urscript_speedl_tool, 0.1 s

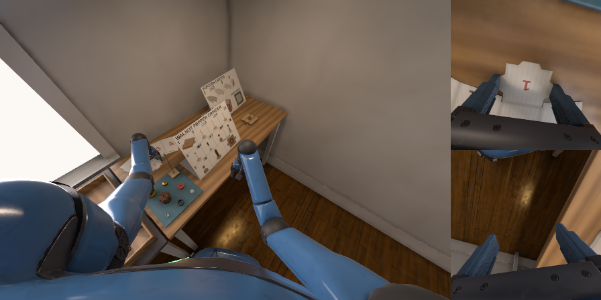R 89 695 398, 0 100 0, -98 0 18, 94. L -454 794 539, -2 100 1, -63 0 -78, 83. Base. Camera 806, 0 77 64, 100 0 0

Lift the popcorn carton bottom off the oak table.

speedl(in_tool([0.000, 0.000, 0.000, 0.00, 0.00, 0.00]), a=5) # right
rq_move(0) # right
speedl(in_tool([0.001, -0.001, -0.013, 0.01, -0.32, 0.01]), a=5) # left
rq_move(40) # left
set_base([0.000, 0.000, 0.00])
